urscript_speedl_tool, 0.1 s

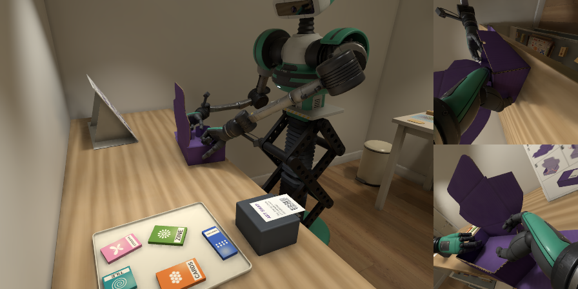R -99 400 1124, 28 26 -93, -94 -13 -32, 47, tips 16 17 124, 23 79 125, 7 79 125, -10 41 64, -22 39 58. L -46 438 918, -68 70 -23, 25 -8 -96, 15, tips 15 -32 125, 24 -62 126, 7 -61 125, -10 -41 59, -21 -39 59. Base. Camera 475, 0 39 92, 100 -1 0

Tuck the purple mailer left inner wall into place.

speedl(in_tool([0.000, 0.000, 0.000, 0.00, 0.00, 0.00]), a=5) # right
rq_move(129) # right
set_thumb([0.000, 0.000, 0.000]) # right
set_index([0.000, 0.000, 0.000]) # right
set_middle([0.000, 0.000, 0.000]) # right
set_ring([0.000, 0.000, 0.000]) # right
set_little([0.000, 0.000, 0.000]) # right
speedl(in_tool([-0.016, 0.000, -0.014, 0.00, 0.00, 0.00]), a=5) # left
rq_move(217) # left
set_thumb([0.000, 0.000, 0.000]) # left
set_index([0.000, 0.000, 0.000]) # left
set_middle([0.000, 0.000, 0.000]) # left
set_ring([0.000, 0.000, 0.000]) # left
set_little([0.000, 0.000, 0.000]) # left
set_base([0.000, 0.000, 0.00])
